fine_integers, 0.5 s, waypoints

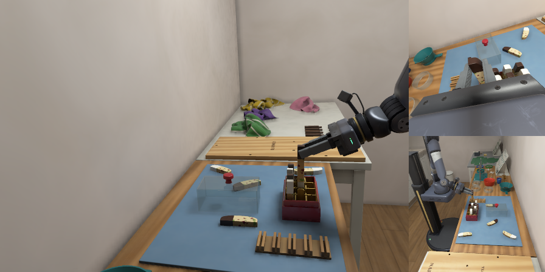R 418 -178 192, 91 9 -40, 10 -99 1, 26. Base. Camera 360 604 463, 37 -89 -27, -93 -36 -8
41767,-17803,19213,-25886,-1382,-16895,2574,0,0,0

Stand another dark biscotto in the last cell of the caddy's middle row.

41807,-17749,13169,-25832,-1316,-16836,2417,-3,-8,0
